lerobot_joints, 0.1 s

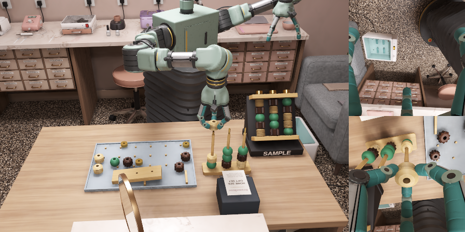R joints 106 47 -98 82 -119 117 -17, 550 -324 216, 0 0 -100, -97 -23 0, 28, tips 0 -23 146, 19 11 146, -18 10 146. L joints 120 58 -81 118 -115 145 -80, 351 286 339, 0 0 -100, 0 -100 0, 142, tips 0 82 147, 71 -41 147, -71 -41 147. Torso joints 323. Base. Camera 1208 -1007 859, -66 52 -54, 62 78 -2
{"right_j1.pos": 106.5, "right_j2.pos": 46.6, "right_j3.pos": -97.6, "right_j4.pos": 82.5, "right_j5.pos": -118.9, "right_j6.pos": 117.5, "right_j7.pos": -17.2, "right_grip.pos": 20, "right_thumb_x.pos": 0.0, "right_thumb_y.pos": -22.8, "right_thumb_z.pos": 145.8, "right_index_x.pos": 19.5, "right_index_y.pos": 10.8, "right_index_z.pos": 145.8, "right_middle_x.pos": -18.5, "right_middle_y.pos": 10.5, "right_middle_z.pos": 145.7, "left_j1.pos": 120.2, "left_j2.pos": 58.0, "left_j3.pos": -81.0, "left_j4.pos": 118.3, "left_j5.pos": -115.4, "left_j6.pos": 144.7, "left_j7.pos": -79.8, "left_grip.pos": 100, "left_thumb_x.pos": 0.0, "left_thumb_y.pos": 82.0, "left_thumb_z.pos": 146.6, "left_index_x.pos": 71.1, "left_index_y.pos": -41.0, "left_index_z.pos": 146.5, "left_middle_x.pos": -71.1, "left_middle_y.pos": -41.0, "left_middle_z.pos": 146.5, "t1.pos": 323.2, "forward.pos": 0.0, "left.pos": 0.0, "turn_left.pos": 0.0}

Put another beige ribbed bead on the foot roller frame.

{"right_j1.pos": 103.7, "right_j2.pos": 47.2, "right_j3.pos": -96.9, "right_j4.pos": 83.8, "right_j5.pos": -119.3, "right_j6.pos": 114.8, "right_j7.pos": -15.2, "right_grip.pos": 9, "right_thumb_x.pos": 0.0, "right_thumb_y.pos": -8.8, "right_thumb_z.pos": 139.7, "right_index_x.pos": 0.4, "right_index_y.pos": 0.8, "right_index_z.pos": 135.8, "right_middle_x.pos": -0.4, "right_middle_y.pos": -1.4, "right_middle_z.pos": 135.7, "left_j1.pos": 120.2, "left_j2.pos": 58.0, "left_j3.pos": -81.0, "left_j4.pos": 118.3, "left_j5.pos": -115.4, "left_j6.pos": 144.8, "left_j7.pos": -79.8, "left_grip.pos": 100, "left_thumb_x.pos": 0.0, "left_thumb_y.pos": 82.0, "left_thumb_z.pos": 146.6, "left_index_x.pos": 71.1, "left_index_y.pos": -41.0, "left_index_z.pos": 146.5, "left_middle_x.pos": -71.1, "left_middle_y.pos": -41.0, "left_middle_z.pos": 146.5, "t1.pos": 323.2, "forward.pos": 0.0, "left.pos": 0.0, "turn_left.pos": 0.0}
